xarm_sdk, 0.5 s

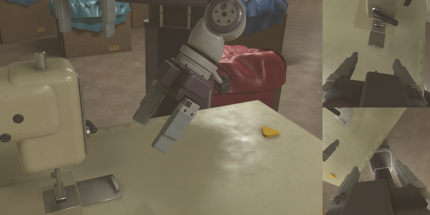R 414 9 998, 0 0 -100, 0 -100 0, 94. L 518 201 861, 42 -42 -81, -71 -70 0, 94. Camera 1006 431 1158, -83 -36 -43, -40 92 0
right.set_servo_cartesian([413.9, 8.7, 998.4, 179.9, 0.1, 0.0])
right.set_gripper_position(850)
left.set_servo_cartesian([518.2, 200.7, 861.2, -179.9, -36.0, -45.3])
left.set_gripper_position(846)

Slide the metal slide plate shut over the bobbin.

finish()
